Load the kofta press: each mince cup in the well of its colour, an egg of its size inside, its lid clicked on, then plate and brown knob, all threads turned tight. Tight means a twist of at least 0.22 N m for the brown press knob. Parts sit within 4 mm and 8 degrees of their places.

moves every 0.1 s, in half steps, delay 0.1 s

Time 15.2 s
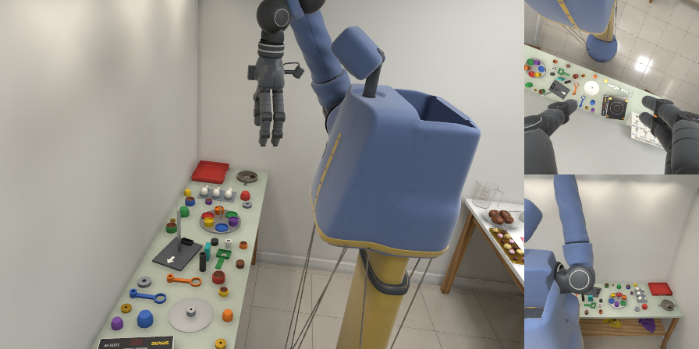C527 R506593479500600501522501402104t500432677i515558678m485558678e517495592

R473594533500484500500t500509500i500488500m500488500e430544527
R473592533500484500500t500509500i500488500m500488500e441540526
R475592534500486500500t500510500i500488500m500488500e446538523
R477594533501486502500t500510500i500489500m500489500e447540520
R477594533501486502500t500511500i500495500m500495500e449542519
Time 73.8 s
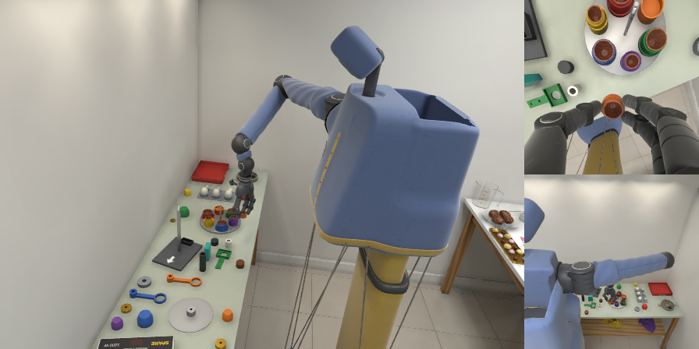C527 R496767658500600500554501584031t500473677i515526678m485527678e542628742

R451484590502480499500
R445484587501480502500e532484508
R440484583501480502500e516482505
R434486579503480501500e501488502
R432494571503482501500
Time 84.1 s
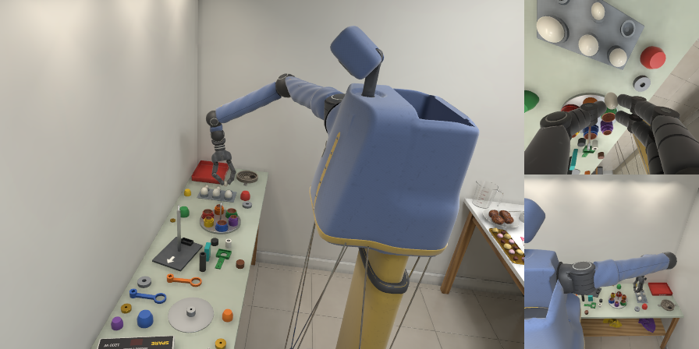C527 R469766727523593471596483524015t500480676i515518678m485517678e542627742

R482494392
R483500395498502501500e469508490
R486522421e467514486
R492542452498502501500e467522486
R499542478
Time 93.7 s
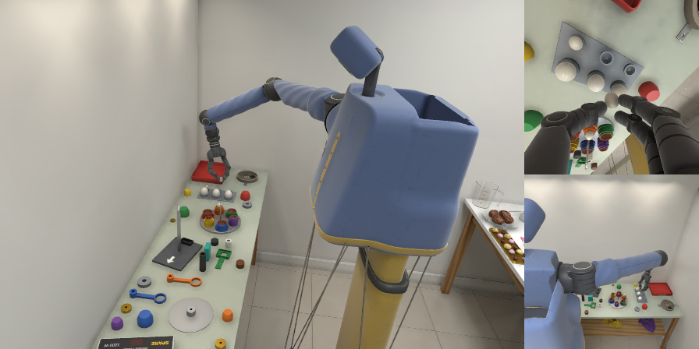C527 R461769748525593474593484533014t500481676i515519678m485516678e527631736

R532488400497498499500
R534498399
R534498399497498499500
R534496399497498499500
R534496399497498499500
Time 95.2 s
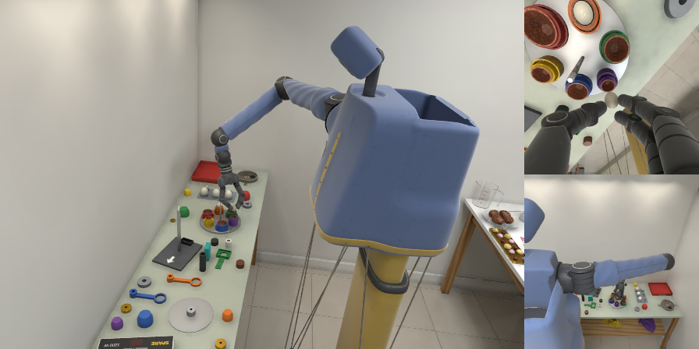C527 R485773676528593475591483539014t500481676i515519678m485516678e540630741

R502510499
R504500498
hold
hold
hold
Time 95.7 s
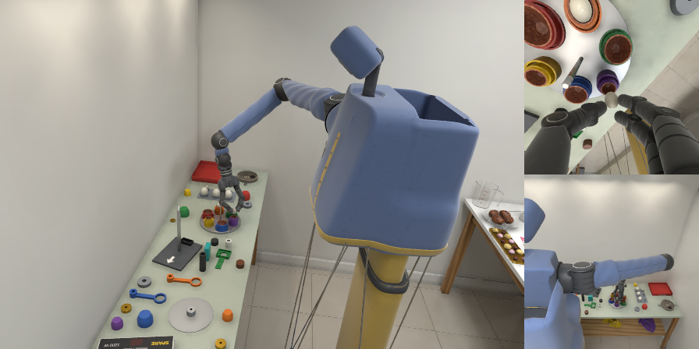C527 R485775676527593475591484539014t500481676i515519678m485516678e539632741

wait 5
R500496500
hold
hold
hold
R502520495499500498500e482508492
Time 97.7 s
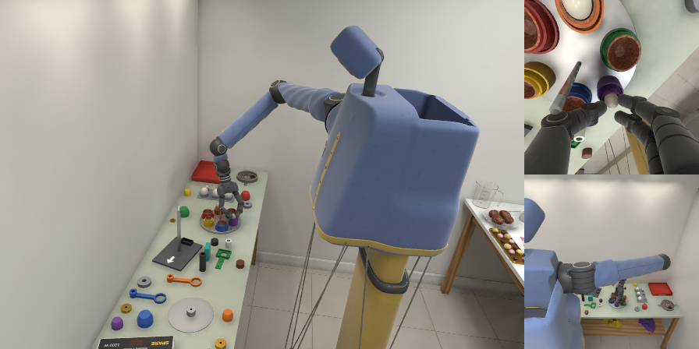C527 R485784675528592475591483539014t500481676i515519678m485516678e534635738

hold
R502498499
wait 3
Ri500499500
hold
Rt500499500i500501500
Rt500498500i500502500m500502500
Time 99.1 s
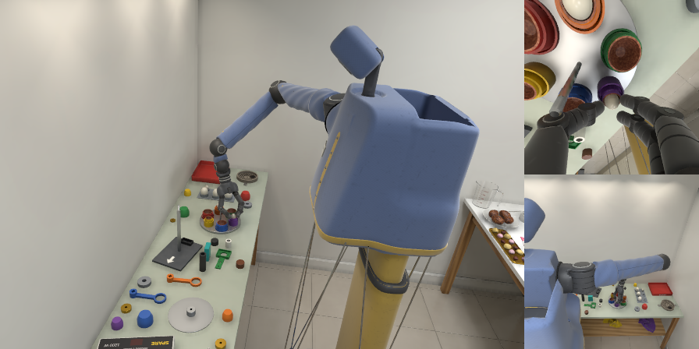C527 R485784676528593475591483539024t500476676i515524678m485521678e534635738

hold
R501494497
R502478499
R503456501
R500438521500504500500
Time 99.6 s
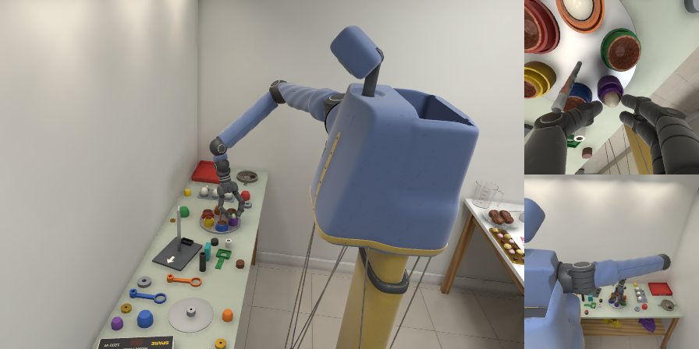C527 R484782676528593475591483539029t500474676i515525678m485525678e535634739

R495426549501508502500
R484438575501512502500
R479468591503514501500
R469488597504514503500
R459496600504514503500e500492500
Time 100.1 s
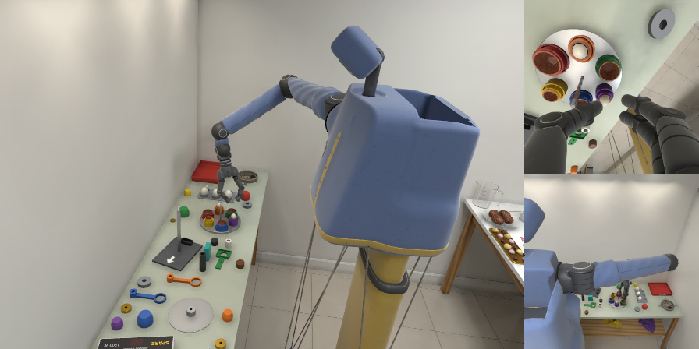C527 R481768691525593474594484531029t500474676i515525678m485525678e547628743

R455500597505516502500
R451498593506516503500
R451500589506514503500
R446500589506516503500
R443500588506516503500
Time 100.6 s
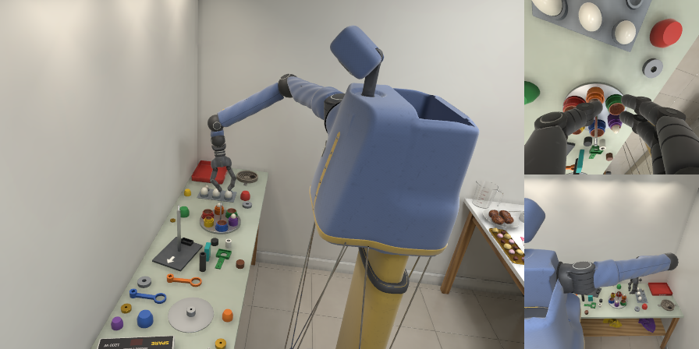C527 R468768718519595473598485516029t500474676i515525678m485525678e544627743

R442498586506516503500e446508481
R441498585506514503500
R440500586506514503500
R443510584505516502500
R447522582506516503500
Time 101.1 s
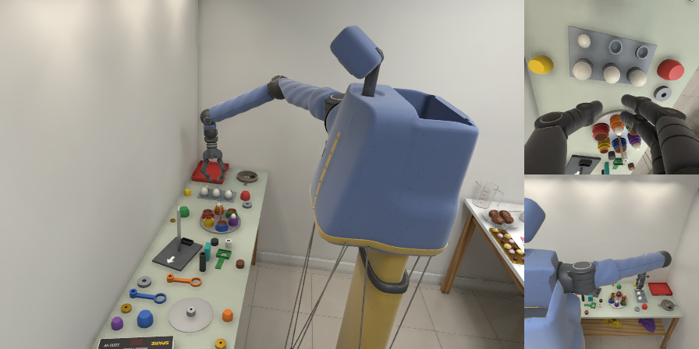C527 R451769743513596474599487501029t500474676i515525678m485525678e532630738

R454534571506512503500
R467542557505508502500
R479534537505506502500
R490520519504504503500
R499506507
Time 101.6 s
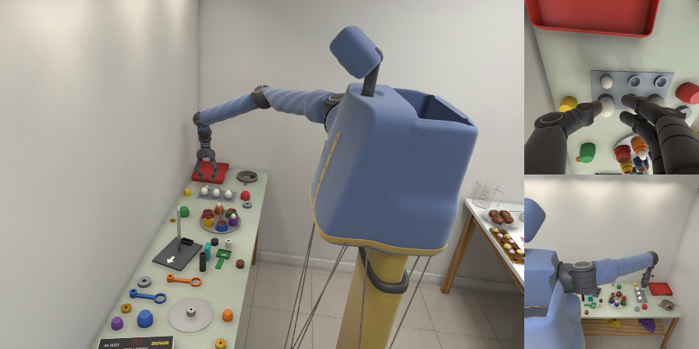C527 R439779762510596476599487490029t500474676i515525678m485525678e513640727

hold
hold
hold
hold
hold
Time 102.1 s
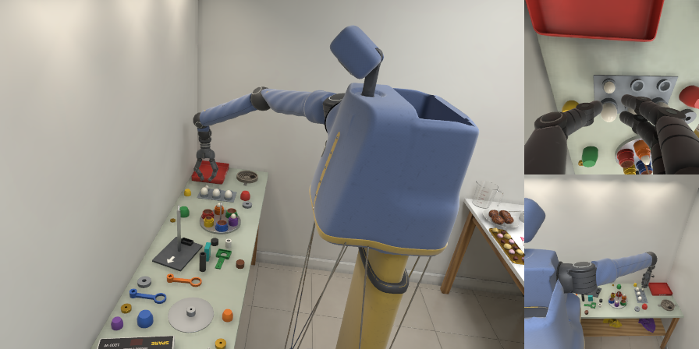C527 R438780763509597476599489489029t500474676i515525678m485525678e512642726

hold
R506498494
hold
hold
hold
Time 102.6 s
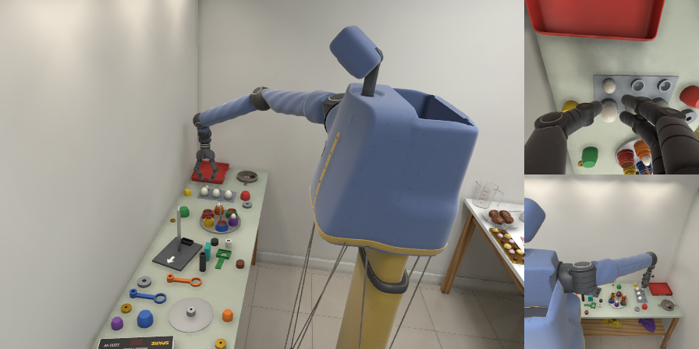C527 R438780763509597476599489489029t500474676i515525678m485525678e512642726

R505520497502502499500
R508544498
R507554496
R504546495
R503530496503500501500
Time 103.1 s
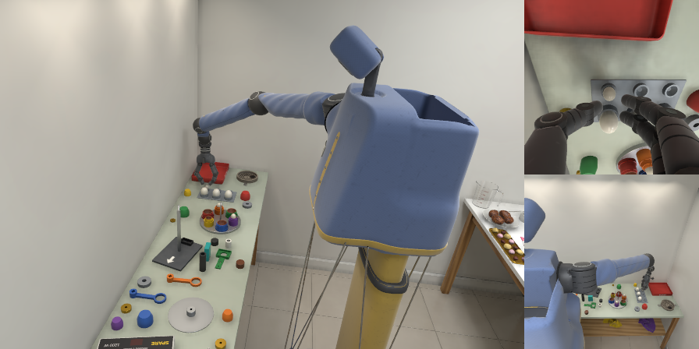C527 R439789763509597477599488488029t500474676i515525678m485525678e509648722

R504512495
hold
R507496496
hold
hold
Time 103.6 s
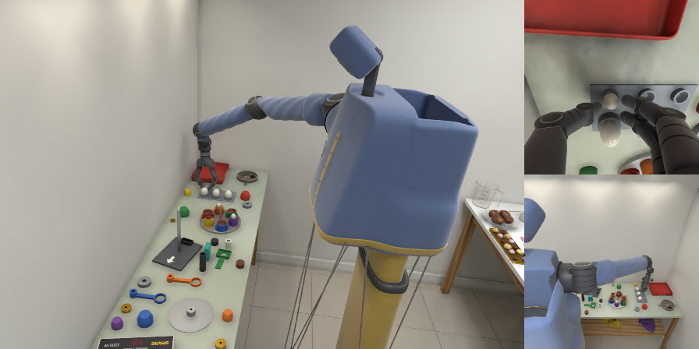C527 R439794763509597478599488488029t500474676i515525678m485525678e508652720

hold
R504494495t500501500i500499500
Rm500499500
Rm500500501
Rt500501500i500499500m500499500
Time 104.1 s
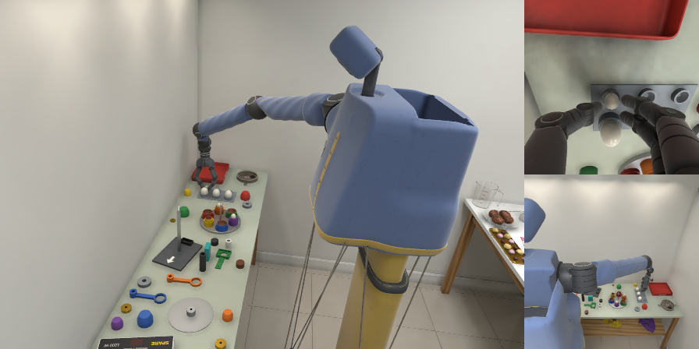C527 R439794763509597478599488488028t500474676i515525678m485524678e507652720

Rt500502500i500498500m500498500
Ri500499500
Rt500499500m500499500
Rt500501500i500499500m500499500
R506494494t500500501
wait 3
Rt500505499i500496500m500496500
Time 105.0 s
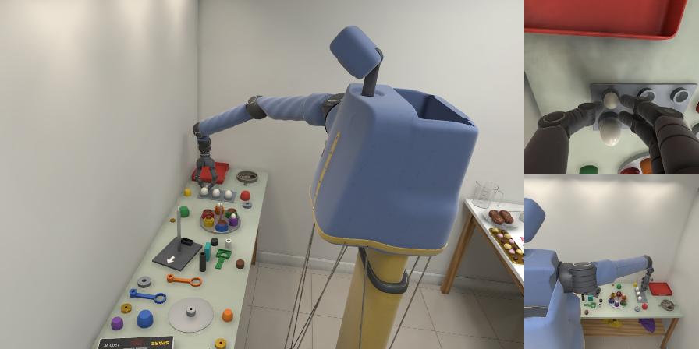C527 R439793763509597478599488488024t500476677i515522678m485522678e508651720

Rt500506499
Rt500506499i500496500m500495500
Rt500504500i500495500m500495500
Rt500501500i500499500m500500499
Ri500499499m500501500
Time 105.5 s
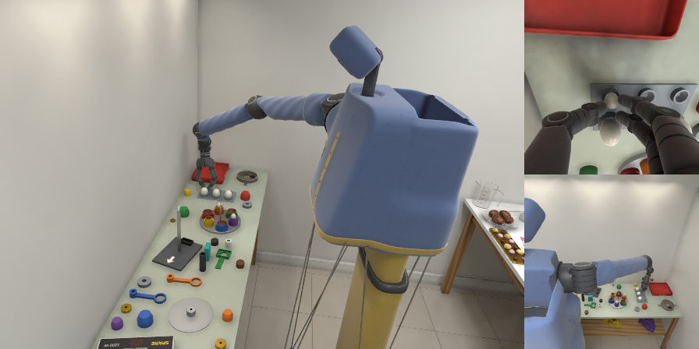C527 R439793763509597478599488488014t500481677i515519679m485517678e508651720

Rt500500499
Rt500502499i500496499m500499500
R505492497
R505482497
R506466494
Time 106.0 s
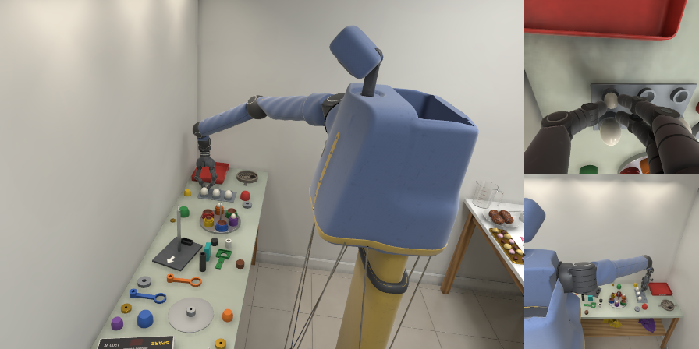C527 R439793763509597478599488488014t500481676i515519678m485517678e508651720

R508442489
R508420482
R509410463i500498499
R513414440
R516430421497500499500
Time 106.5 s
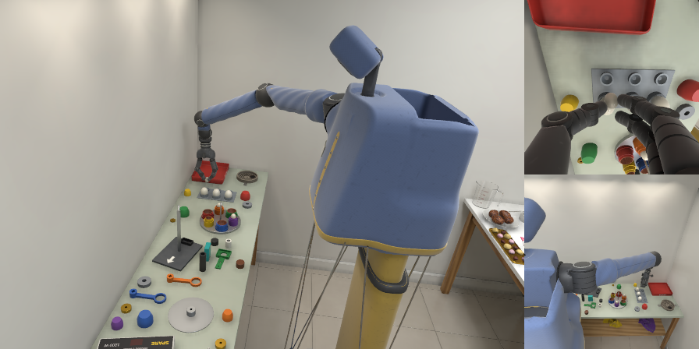C527 R440775757508597479599489488014t500481676i515518678m485517678e518638730

R515448407e537470521
R515472398e526484513
R517488393e516498509
R517496393e512502505
R518498392e511500503
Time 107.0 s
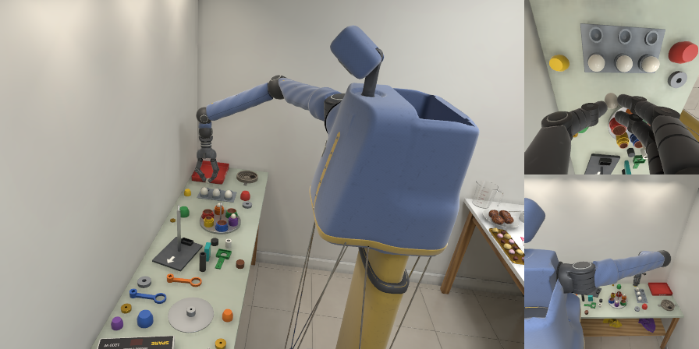C527 R444766731508597478599489488014t500481676i515519678m485517678e532629738

R517498390
R518496392
R517496393
R517496393
R518496392
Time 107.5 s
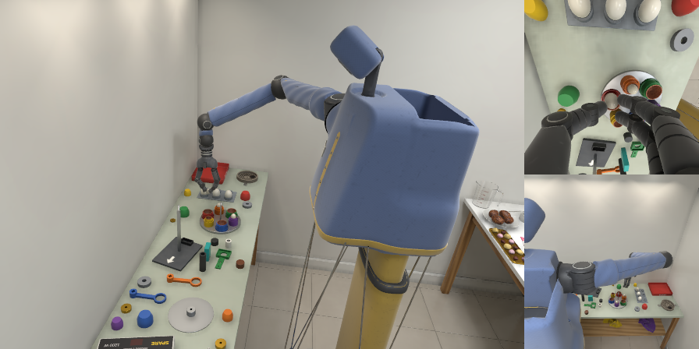C527 R448765702508597478599489488014t500481676i515519678m485517678e536629740

R517496393e484506493
R517496393e476504490
R517502397
R512524423
R509544454
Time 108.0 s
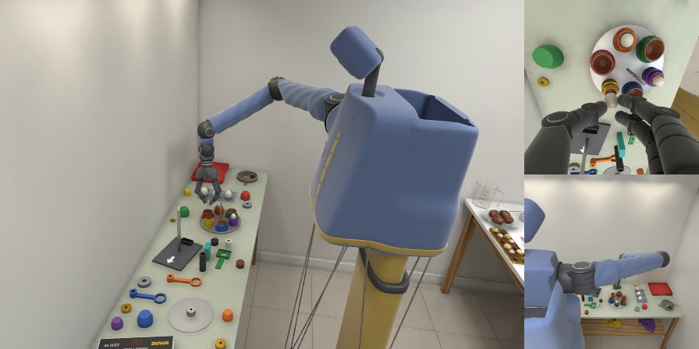C527 R452766674508597478599489488014t500481676i515519678m485517678e531631738

R505540479
R503526494
R502510499
hold
hold
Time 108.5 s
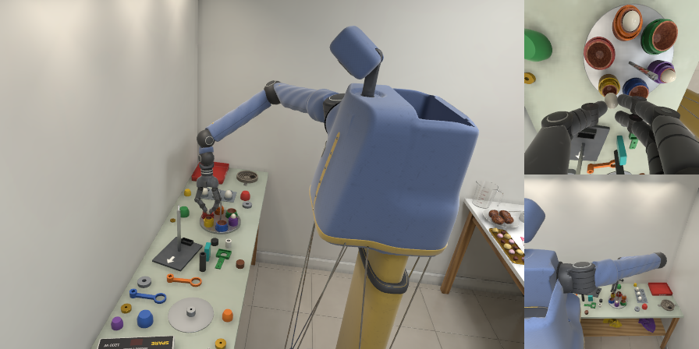C527 R453775670509597477599488488014t500481676i515519678m485517678e527635735

hold
hold
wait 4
R500496500
hold
hold
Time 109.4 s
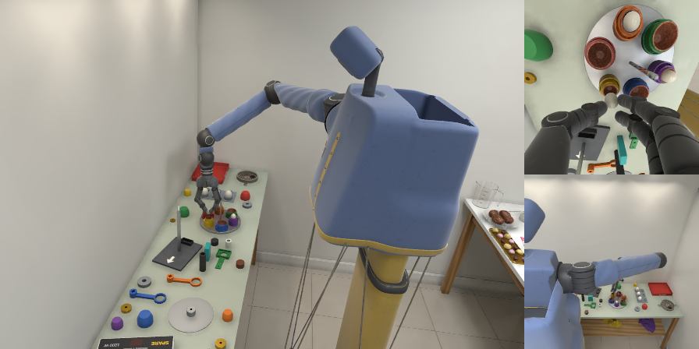C527 R452774670508597477599489488014t500481676i515519678m485517678e527635735

hold
R503510496
R502524495501500497500
R502530495
R500530496
R504522498
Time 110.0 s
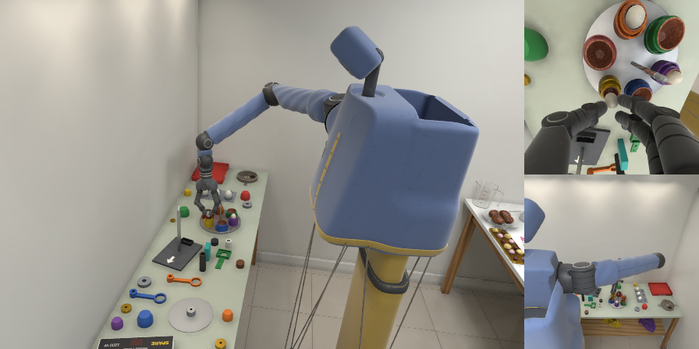C527 R452779669510597477599487488014t500481676i515519678m485517678e525637734

R504510498
R502504499
R502502499
R501502497
hold
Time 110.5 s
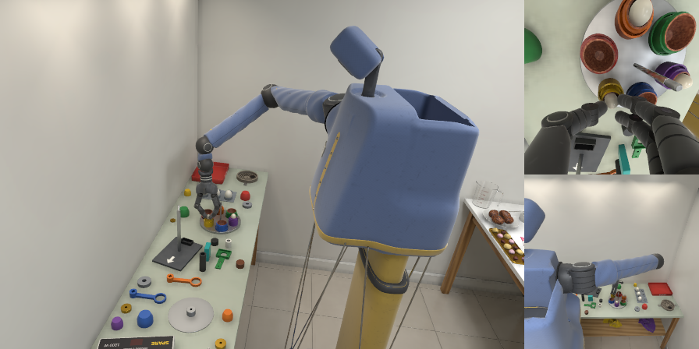C527 R453784670510597477598487488014t500482676i515519678m485517678e524639733

R503500496
R504502498
hold
hold
hold
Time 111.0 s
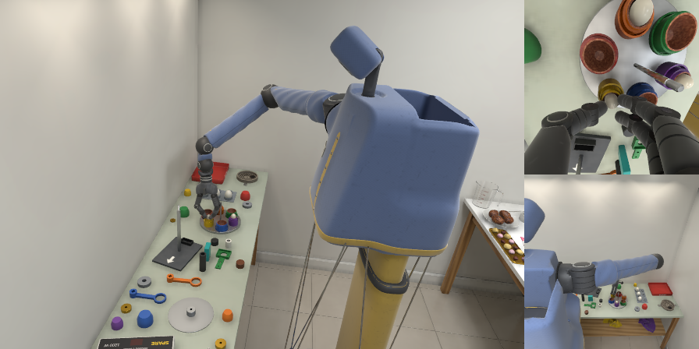C527 R453784670510597477598487488014t500482676i515519678m485517678e524640733

R501500497i500499500
Rt500499500i500499500
Rt500498500i500501500m500502500
Rt500497500i500502500m500503500
Rt500496500i500504500m500505500
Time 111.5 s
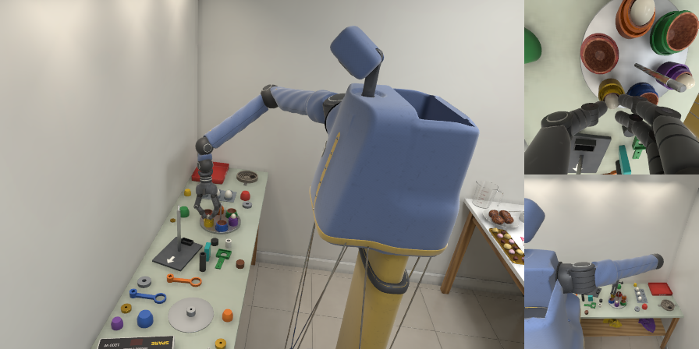C527 R452784669510597477598487488015t500481676i515520678m485517677e524640733

R504498498t500491500i500509500m500509500
Rt500486500i500516500m500514500
Ri500511500
Ri500505500
hold
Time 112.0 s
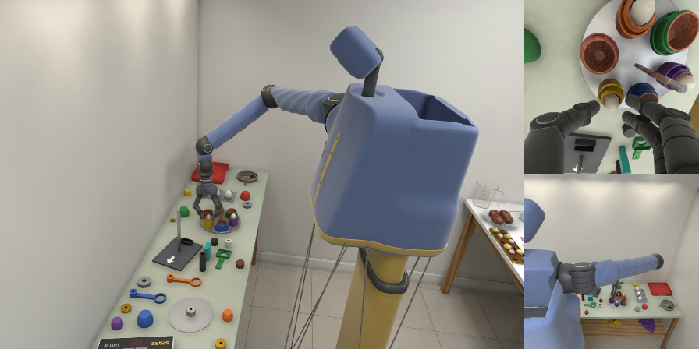C527 R452785669510597477599487488042t500467676i515533678m485531678e524640733

hold
hold
R502486499
R502464499e502484504
R500442512500506500500e513472511
R495428532500516500500
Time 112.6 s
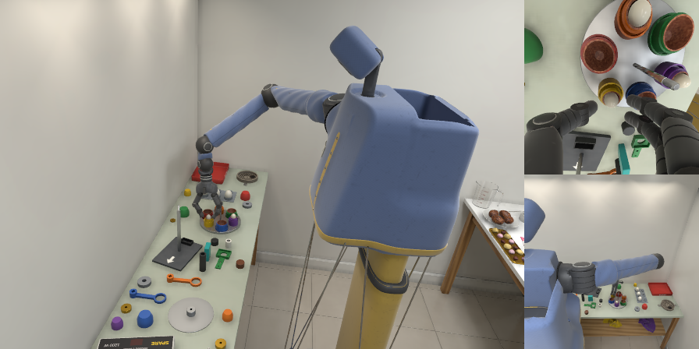C527 R453781670510597477599487488046t500465676i515534678m485533678e525638733

R494436556500524500500
R489456572500530500500
R484478579500532500500
R485492581502534499500
R485498581503534501500
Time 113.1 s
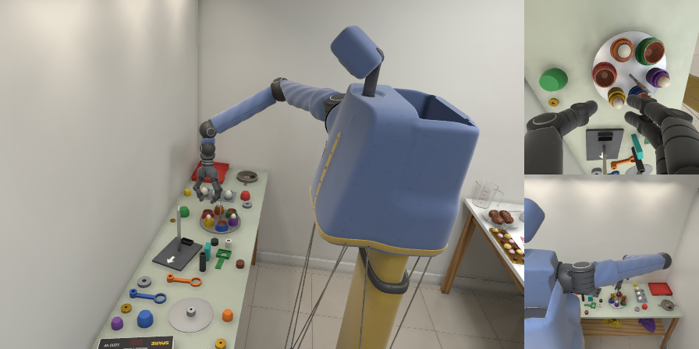C527 R449768686504597476593488466046t500465676i515534678m485533678e536632739

R487498580501534502500
R487498580501534502500e520496507
R486498583501534502500e515498506
R484498579501534502500e511500503
R487500580503536501500
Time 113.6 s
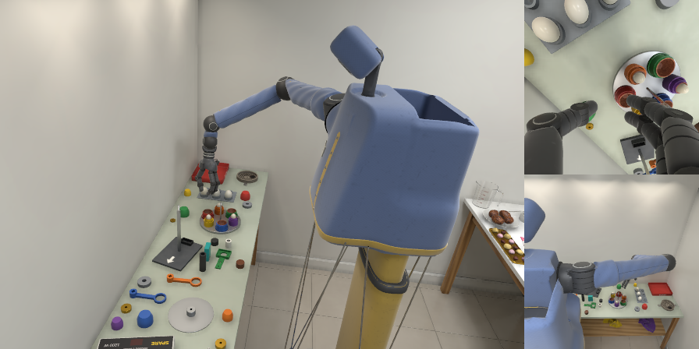C527 R444769709496597476577488438046t500465676i515534678m485533678e543631742

R487498580503534501500
R487498580503534501500
R487502580503534501500
R488508577501534502500
R488512573501532502500
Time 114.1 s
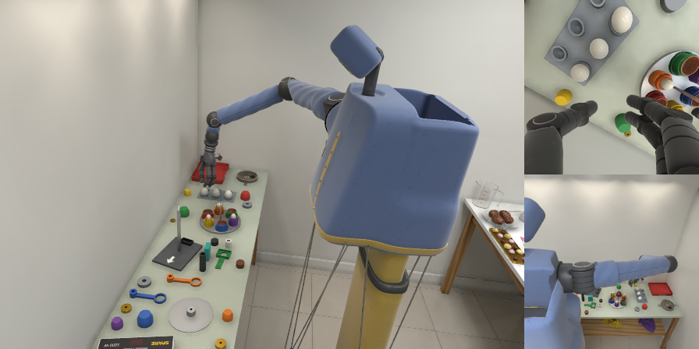C527 R440770732489597480552488416046t500465676i515534678m485533678e546631743

R488518566503528501500
R492518548503522501500
R496512530503514501500
R498502513501506502500
hold
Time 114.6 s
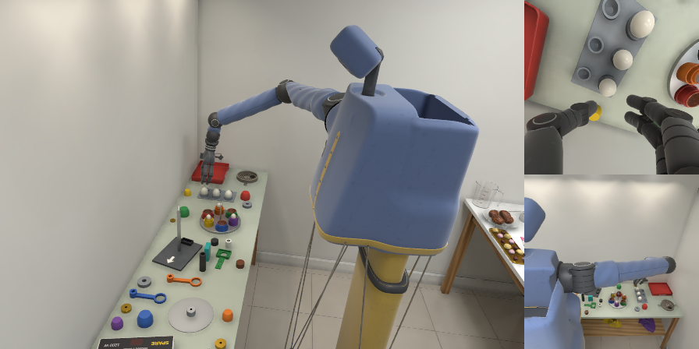C527 R436775748484597483531489406046t500465676i515534678m485533678e544634742

R504496498
hold
hold
hold
R501524497502500499500e474514489
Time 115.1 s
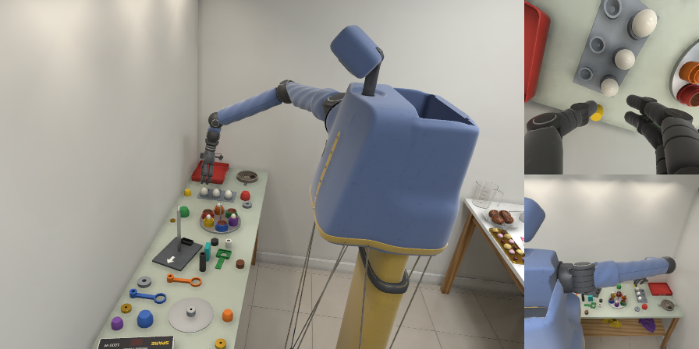C527 R436775749484597483531489405046t500465676i515534678m485533678e544634742

R500552496e459526484
R498560496
R502554499
R503536496
R504514498
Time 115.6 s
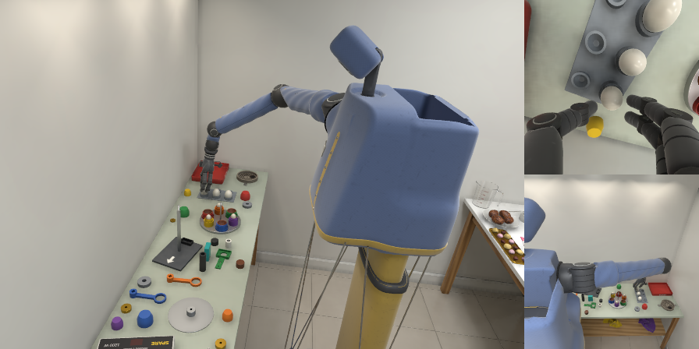C527 R436789748485597484531489406046t500465676i515534678m485533678e538640739

R505502497
hold
hold
hold
hold
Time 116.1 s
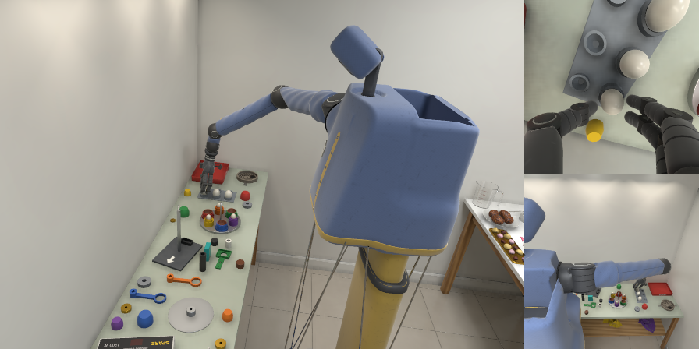C527 R436791748484597484531489405046t500465676i515534678m485533678e538641739

R501496497
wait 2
R501496497t500502500i500497500m500498500
Rt500501500i500499500m500499500
R501496497t500502500i500498500m500498500
Rm500499500
hold
Rt500501500i500499500
Rt500503500i500496500m500497500
Rt500504500i500495500m500496500
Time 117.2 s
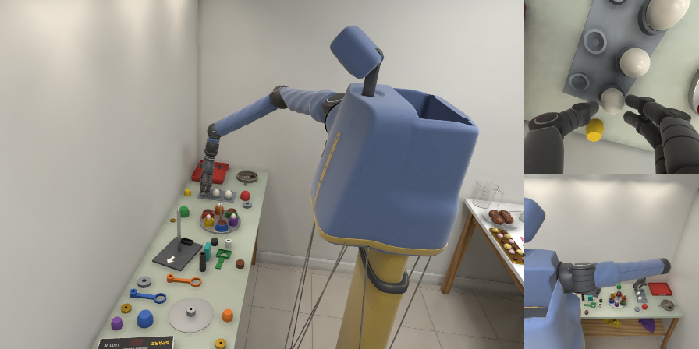C527 R436791748484597484531489405041t500468676i515531678m485531677e537641738

Ri500495500
Rt500503500i500495500m500496500
Rt500503501m500496501
Rt500500501i500501500
Rt500501500i500498500m500501500
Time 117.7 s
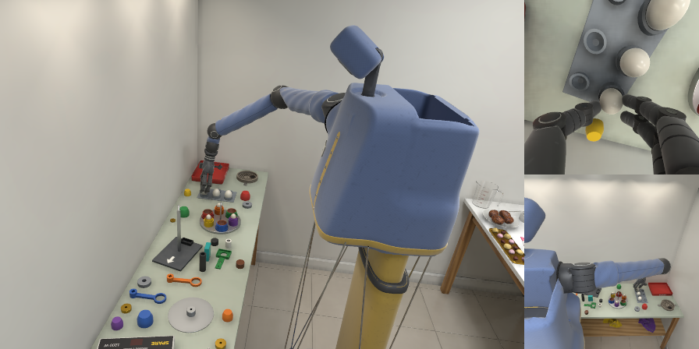C527 R436791748484597484531489405031t500472677i515526678m485526678e537641738

Rt500503499i500497499m500500499
Ri500496499
Rt500504499i500495499m500498500
R501494497m500498500
R501482497
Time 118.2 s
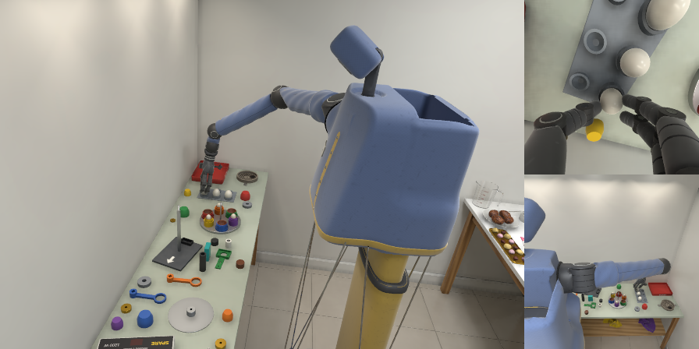C527 R436791748484597484531489405030t500473676i515526678m485525678e537641738

R503466496i500495499
R505440493m500499500
R507418484
R509410463499502498500
R515414439
